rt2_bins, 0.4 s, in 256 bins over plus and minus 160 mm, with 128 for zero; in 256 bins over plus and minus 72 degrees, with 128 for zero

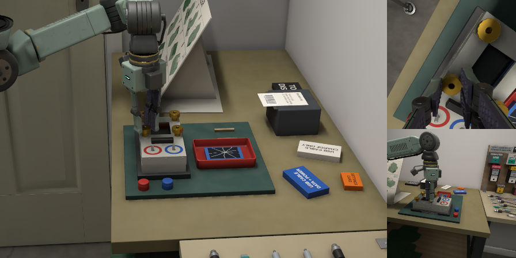R 476 -340 101, 0 0 -100, 99 14 0, 22. Camera -84 -1502 767, 45 76 -47, 87 -50 2

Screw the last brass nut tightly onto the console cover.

0 128 128 128 128 128 141 176
